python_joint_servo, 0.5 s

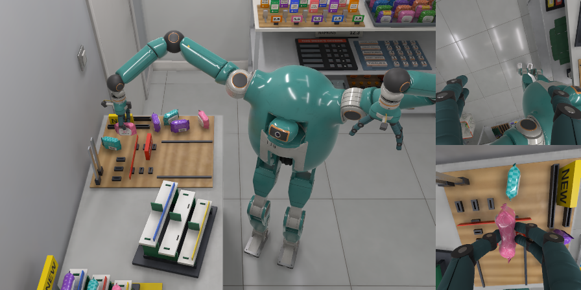R joints 67 121 -90 83 119 -69 132, 232 -701 181, 1 0 -100, -94 -33 -1, 15, tips 0 -15 145, 12 16 147, -12 18 146. L joints 169 90 -118 101 -45 115 -47, 279 323 522, 0 0 -100, 0 -100 0, 126, tips 0 75 145, 12 -74 147, -12 -74 147. Torso joints 485. Base. Camera 1383 233 1543, -63 -27 -73, -37 93 -1
right.servo_j([1.178, 2.111, -1.578, 1.441, 2.071, -1.203, 2.301])
right.gripper.move(0.015)
right.move_thumb(0.000, -0.015, 0.145)
right.move_index(0.012, 0.016, 0.147)
right.move_middle(-0.012, 0.018, 0.146)
left.servo_j([2.951, 1.573, -2.065, 1.760, -0.785, 2.014, -0.828])
left.gripper.move(0.126)
left.move_thumb(0.000, 0.075, 0.145)
left.move_index(0.012, -0.074, 0.147)
left.move_middle(-0.012, -0.074, 0.147)
torso.move(0.485)
base.move(0.000, 0.000, 0.000)

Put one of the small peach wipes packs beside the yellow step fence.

right.servo_j([1.235, 2.063, -1.337, 1.753, 1.930, -1.338, 2.400])
right.gripper.move(0.001)
right.move_thumb(0.000, -0.013, 0.144)
right.move_index(0.012, 0.015, 0.146)
right.move_middle(-0.012, 0.016, 0.146)
